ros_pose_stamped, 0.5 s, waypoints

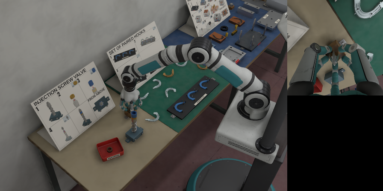R 674 153 56, -1 0 -100, -97 24 1, 39, tips 0 -27 147, 27 -9 146, 17 22 146, -16 22 146, -26 -8 146. Base. Camera -34 1264 1512, 34 -61 -72, -87 -49 0
pose: {position: {x: 0.6741, y: 0.1533, z: 0.0564}, orientation: {x: 0.617, y: -0.787, z: -0.002, w: 0.002}}
gripper: {position: 0.0391}
thumb: {thumb_x: 0.0000, thumb_y: -0.0275, thumb_z: 0.1468}
index: {index_x: 0.0267, index_y: -0.0087, index_z: 0.1463}
middle: {middle_x: 0.0168, middle_y: 0.0224, middle_z: 0.1461}
ring: {ring_x: -0.0159, ring_y: 0.0221, ring_z: 0.1460}
little: {little_x: -0.0262, little_y: -0.0084, little_z: 0.1464}
base: {forward: 0.0000, left: 0.0000, turn_left: 0.000}

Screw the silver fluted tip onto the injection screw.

pose: {position: {x: 0.6740, y: 0.1531, z: 0.0561}, orientation: {x: 0.617, y: -0.787, z: -0.001, w: 0.001}}
gripper: {position: 0.0297}
thumb: {thumb_x: 0.0000, thumb_y: -0.0211, thumb_z: 0.1463}
index: {index_x: 0.0218, index_y: -0.0074, index_z: 0.1464}
middle: {middle_x: 0.0138, middle_y: 0.0189, middle_z: 0.1461}
ring: {ring_x: -0.0135, ring_y: 0.0185, ring_z: 0.1461}
little: {little_x: -0.0206, little_y: -0.0070, little_z: 0.1464}
base: {forward: 0.0000, left: 0.0001, turn_left: 0.000}
